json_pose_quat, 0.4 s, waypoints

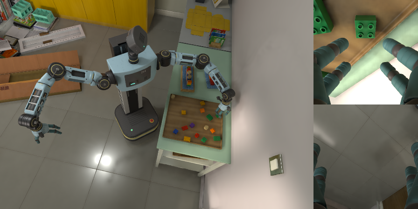R 216 -671 228, 0 0 -100, 0 100 0, 112, tips 19 -66 131, 19 66 131, -19 66 131, -19 -66 131. L 563 510 73, 24 -1 -97, 4 100 0, 42, tips 19 29 131, 19 -29 131, -19 -29 131, -19 29 131. Base. Camera 844 -306 1358, -40 27 -88, 47 88 5
{"right": {"position": [0.216, -0.671, 0.228], "rotation": [0.001, 0.000, -1.000, -0.001], "gripper": 0.112, "thumb": [0.019, -0.066, 0.131], "index": [0.019, 0.066, 0.131], "middle": [-0.019, 0.066, 0.131], "ring": [-0.019, -0.066, 0.131]}, "left": {"position": [0.563, 0.510, 0.073], "rotation": [0.121, 0.017, 0.992, -0.004], "gripper": 0.042, "thumb": [0.019, 0.029, 0.131], "index": [0.019, -0.029, 0.131], "middle": [-0.019, -0.029, 0.131], "ring": [-0.019, 0.029, 0.131]}, "base": [0.000, 0.000, 0.000]}

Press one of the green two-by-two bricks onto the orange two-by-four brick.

{"left": {"position": [0.565, 0.510, 0.055], "rotation": [0.121, 0.013, 0.993, -0.003], "thumb": [0.019, 0.028, 0.131], "middle": [-0.019, -0.029, 0.130]}}
